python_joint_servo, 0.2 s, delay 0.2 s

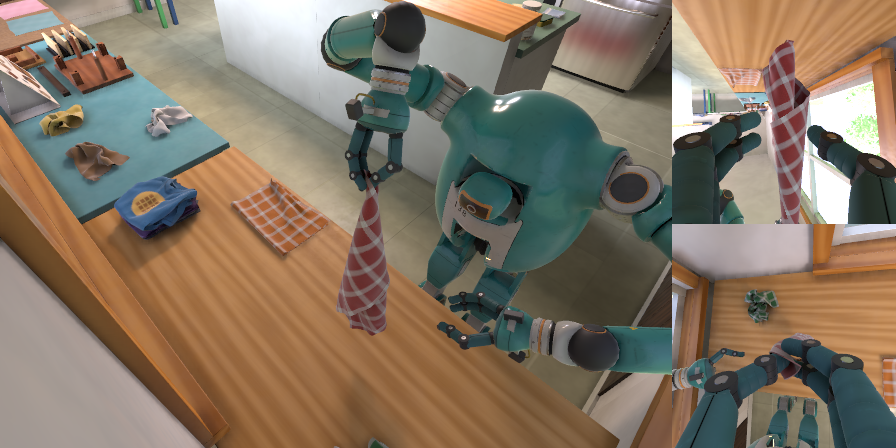R joints 121 55 -63 87 -78 93 -28, 485 -70 1311, 43 21 -88, 9 -98 -19, 0, tips 0 -2 142, 12 6 145, -12 6 145. L joints 51 81 -49 118 -43 30 25, 435 124 1054, 26 -89 -38, 97 23 11, 45, tips 0 32 146, 12 -30 147, -12 -31 147. Torso joints 487. Base. Camera 868 252 1761, -46 -49 -74, -72 69 0
right.servo_j([2.110, 0.957, -1.099, 1.525, -1.363, 1.626, -0.490])
right.gripper.move(0.000)
right.move_thumb(0.000, -0.002, 0.142)
right.move_index(0.012, 0.006, 0.145)
right.move_middle(-0.012, 0.006, 0.145)
left.servo_j([0.898, 1.417, -0.848, 2.063, -0.755, 0.526, 0.437])
left.gripper.move(0.045)
left.move_thumb(0.000, 0.032, 0.146)
left.move_index(0.012, -0.030, 0.147)
left.move_middle(-0.012, -0.031, 0.147)
torso.move(0.487)
base.move(0.000, 0.000, 0.000)

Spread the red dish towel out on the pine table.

right.servo_j([2.127, 0.961, -1.122, 1.524, -1.364, 1.639, -0.216])
right.move_thumb(0.000, 0.018, 0.129)
right.move_index(0.012, -0.011, 0.136)
right.move_middle(-0.012, -0.013, 0.135)
left.servo_j([0.855, 1.425, -0.860, 2.129, -0.752, 0.380, 0.485])
left.move_index(0.012, -0.031, 0.147)
left.move_middle(-0.012, -0.030, 0.147)
